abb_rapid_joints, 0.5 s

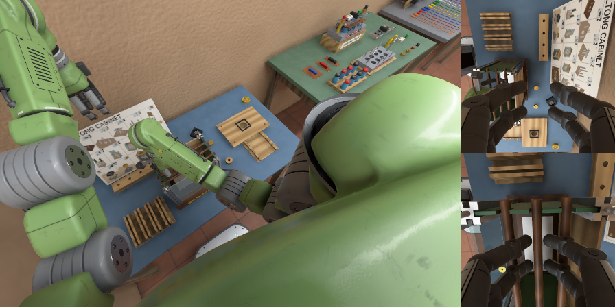R joints -27 1 39 73 120 147 147, 470 -1 984, 0 0 -100, 100 1 0, 13, tips 18 -15 146, 18 14 147, -18 14 147, -18 -14 147. L joints -11 46 63 8 112 158 -57, 630 87 1249, 0 0 -100, 100 -1 0, 28, tips 19 22 146, 18 -22 147, -18 -22 147, -18 22 147. Torso joints 841. Base. Camera 89 -36 1668, 39 -27 -88, -56 -83 0
T_ROB_R: MoveAbsJ [-27.0,0.9,38.7,73.1,120.4,147.3,146.7], vmax, fine, tool0;
T_ROB_R: g_MoveTo 13.1;
T_ROB_R: Set_thumb [18.3,-14.7,146.3];
T_ROB_R: Set_index [18.4,14.4,146.5];
T_ROB_R: Set_middle [-18.4,14.4,147.2];
T_ROB_R: Set_ring [-18.4,-14.5,147.0];
T_ROB_L: MoveAbsJ [-11.5,45.9,63.1,7.5,111.5,157.5,-57.3], vmax, fine, tool0;
T_ROB_L: g_MoveTo 27.6;
T_ROB_L: Set_thumb [18.6,21.9,146.2];
T_ROB_L: Set_index [18.4,-21.7,146.7];
T_ROB_L: Set_middle [-18.4,-21.7,146.6];
T_ROB_L: Set_ring [-18.4,21.6,146.8];
Set_torso [840.5];
Set_base [0.0,0.0,0.0];

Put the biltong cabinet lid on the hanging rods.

T_ROB_R: MoveAbsJ [-27.0,0.0,42.1,72.1,117.6,150.6,143.9], vmax, fine, tool0;
T_ROB_R: g_MoveTo 16.3;
T_ROB_R: Set_thumb [18.3,-15.9,146.3];
T_ROB_R: Set_index [18.4,16.1,146.5];
T_ROB_R: Set_middle [-18.4,17.1,147.1];
T_ROB_R: Set_ring [-18.4,-16.2,147.0];
T_ROB_L: g_MoveTo 27.7;
T_ROB_L: Set_thumb [18.6,22.0,146.2];
T_ROB_L: Set_index [18.4,-21.8,146.6];
T_ROB_L: Set_middle [-18.4,-21.8,146.6];
T_ROB_L: Set_ring [-18.4,21.7,146.7];
Set_base [-0.1,0.1,0.0];
